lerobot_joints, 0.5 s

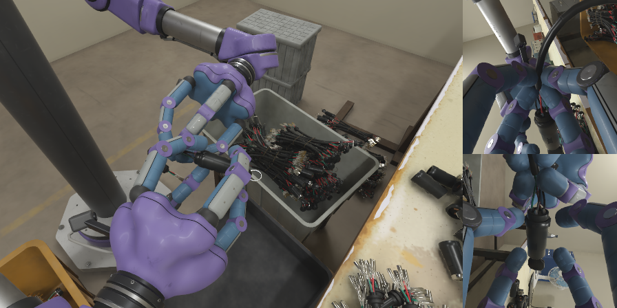R joints 33 10 47 132 -122 -16, 635 -110 893, -5 99 -12, 68 12 73, 54, tips 0 -37 179, 37 0 179, 0 37 179, -37 0 179. L joints 19 -9 65 111 -110 -28, 561 -99 883, -9 -99 -10, -51 13 -85, 10, tips 0 15 178, 15 -1 178, 1 -14 178, -11 2 177. Camera 754 -312 1195, -28 58 -76, 91 42 0
{"right_j1.pos": 32.7, "right_j2.pos": 10.0, "right_j3.pos": 46.6, "right_j4.pos": 132.3, "right_j5.pos": -122.1, "right_j6.pos": -16.3, "right_grip.pos": 28, "right_thumb_x.pos": 0.0, "right_thumb_y.pos": -37.1, "right_thumb_z.pos": 179.0, "right_index_x.pos": 37.2, "right_index_y.pos": 0.0, "right_index_z.pos": 179.0, "right_middle_x.pos": 0.3, "right_middle_y.pos": 36.9, "right_middle_z.pos": 179.3, "right_ring_x.pos": -36.9, "right_ring_y.pos": -0.3, "right_ring_z.pos": 179.1, "left_j1.pos": 19.3, "left_j2.pos": -9.3, "left_j3.pos": 65.1, "left_j4.pos": 110.8, "left_j5.pos": -110.2, "left_j6.pos": -28.5, "left_grip.pos": 5, "left_thumb_x.pos": 0.0, "left_thumb_y.pos": 15.2, "left_thumb_z.pos": 177.9, "left_index_x.pos": 15.3, "left_index_y.pos": -0.9, "left_index_z.pos": 177.7, "left_middle_x.pos": 1.1, "left_middle_y.pos": -14.3, "left_middle_z.pos": 177.6, "left_ring_x.pos": -11.4, "left_ring_y.pos": 1.7, "left_ring_z.pos": 177.1}

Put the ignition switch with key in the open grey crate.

{"right_j1.pos": 32.7, "right_j2.pos": 10.0, "right_j3.pos": 46.6, "right_j4.pos": 132.3, "right_j5.pos": -122.1, "right_j6.pos": -16.3, "right_grip.pos": 21, "right_thumb_x.pos": 0.0, "right_thumb_y.pos": -30.1, "right_thumb_z.pos": 179.0, "right_index_x.pos": 30.4, "right_index_y.pos": 0.0, "right_index_z.pos": 179.0, "right_middle_x.pos": 0.3, "right_middle_y.pos": 29.0, "right_middle_z.pos": 179.4, "right_ring_x.pos": -29.5, "right_ring_y.pos": -0.3, "right_ring_z.pos": 179.2, "left_j1.pos": 19.3, "left_j2.pos": -9.3, "left_j3.pos": 65.1, "left_j4.pos": 110.8, "left_j5.pos": -110.2, "left_j6.pos": -28.5, "left_grip.pos": 0, "left_thumb_x.pos": 3.0, "left_thumb_y.pos": 2.2, "left_thumb_z.pos": 169.9, "left_index_x.pos": -4.7, "left_index_y.pos": 10.0, "left_index_z.pos": 164.7, "left_middle_x.pos": -3.1, "left_middle_y.pos": 1.9, "left_middle_z.pos": 167.6, "left_ring_x.pos": 0.7, "left_ring_y.pos": -8.4, "left_ring_z.pos": 169.1}
